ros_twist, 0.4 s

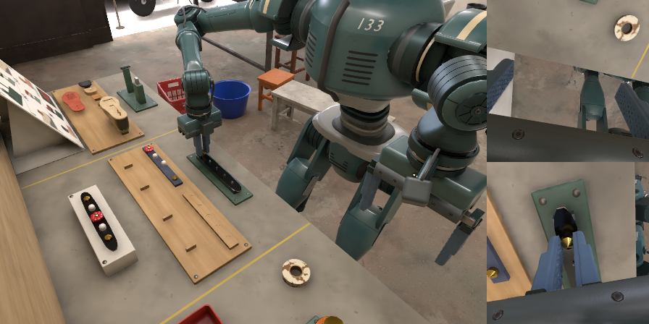R 326 -248 50, -1 -1 -100, -100 1 1, 13. L 329 314 253, 0 0 -100, 0 -100 0, 110. Base. Camera 692 412 617, -47 -61 -64, -79 61 0

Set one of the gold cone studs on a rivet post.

right_twist: {linear: {x: 0.000, y: 0.000, z: -0.022}, angular: {x: 0.00, y: 0.00, z: 0.00}}
right_gripper: {position: 0.000}
left_twist: {linear: {x: 0.000, y: 0.000, z: 0.000}, angular: {x: 0.00, y: 0.00, z: 0.00}}
left_gripper: {position: 0.110}
cmd_vel: {linear: {x: 0.000, y: 0.000}, angular: {z: 0.000}}
